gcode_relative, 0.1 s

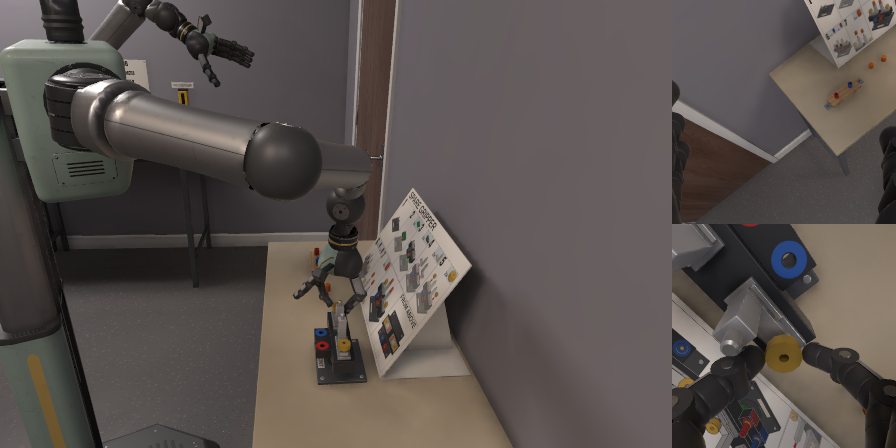R 475 -323 106, -1 4 -100, -57 82 4, 24, tips 0 -22 144, 23 90 139, 0 20 146, -23 93 137. L 449 308 528, 61 -56 -57, -79 -48 -38, 126, tips 0 76 145, 23 -74 147, 0 -74 147, -23 -74 147. Camera 76 -1025 657, 44 80 -41, 88 -47 3

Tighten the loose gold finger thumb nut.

T1 G91 G1 X-0.4 Y0.0 Z0.1 A-0.3 B0.1 C11.9 S24.9
T1 M100 (index) 0.0 -1.0 1.2
